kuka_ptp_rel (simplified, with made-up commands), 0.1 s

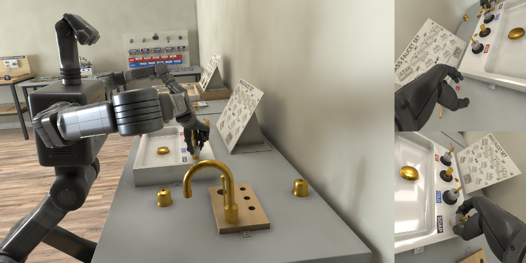R joints 112 40 -108 119 81 -44 28, 427 -40 113, 0 -1 -100, 55 83 0, 28, tips 15 25 124, 24 68 126, 6 69 125, -10 42 56, -22 42 51. L joints 90 96 -76 105 114 -67 -37, 386 445 151, 0 -1 -100, -73 68 -1, 49, tips 15 -15 124, 24 -79 126, 6 -79 125, -10 -40 66, -21 -39 59. Torso joints 240. Base. Camera 367 -1004 519, 7 94 -33, 99 -10 -6

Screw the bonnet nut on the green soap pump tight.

R: PTP_REL {A1 -0.03, A2 -1.46, A3 0.53, A4 1.69, A5 -5.32, A6 -5.36, A7 12.54}
R: GRIP(13.1)
R: SET_thumb({thumb_x 0.2, thumb_y -3.2, thumb_z 1.0})
R: SET_index({index_x 1.0, index_y 1.0, index_z 0.0})
R: SET_middle({middle_x 0.2, middle_y 2.0, middle_z 1.0})
